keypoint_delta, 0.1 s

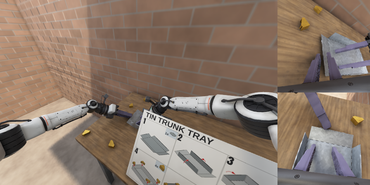R 10 513 452, -53 81 26, 44 0 90, 50. L -69 505 488, 77 57 27, 63 -69 -36, 20. Base. Camera 531, 0 54 84, 100 0 0

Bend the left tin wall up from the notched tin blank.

R496516496502504492505504501 L499504503503497498497503501 B500500500
